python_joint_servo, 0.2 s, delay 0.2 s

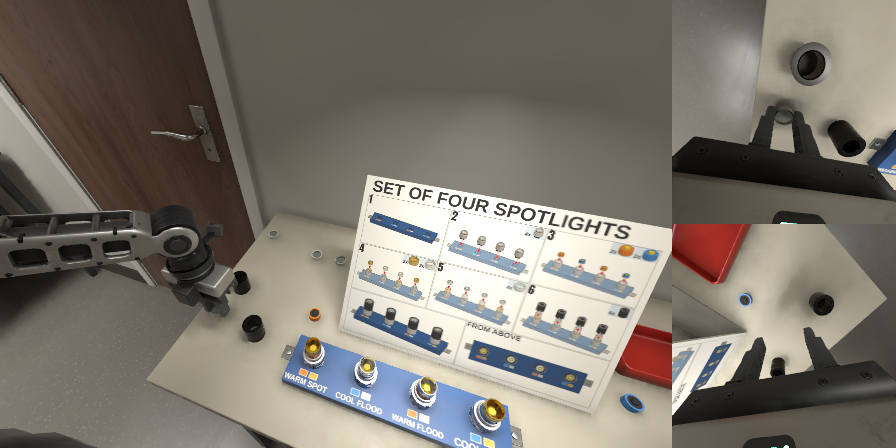R joints 85 98 -98 124 -97 78 -110, 290 -410 112, 0 0 -100, -68 -73 0, 54. L joints 54 75 -80 117 70 -72 41, 334 329 25, 0 0 -100, -6 -100 0, 25. Torso joints 429. Base. Camera 121 23 509, 71 20 -67, 27 -96 0
right.servo_j([1.475, 1.706, -1.716, 2.164, -1.697, 1.364, -1.923])
right.gripper.move(0.054)
left.servo_j([0.941, 1.317, -1.405, 2.048, 1.219, -1.256, 0.717])
left.gripper.move(0.025)
torso.move(0.429)
base.move(0.000, 0.000, 0.000)

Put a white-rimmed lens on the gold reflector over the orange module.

left.servo_j([1.026, 1.259, -1.331, 2.216, 1.273, -1.449, 0.898])
left.gripper.move(0.019)
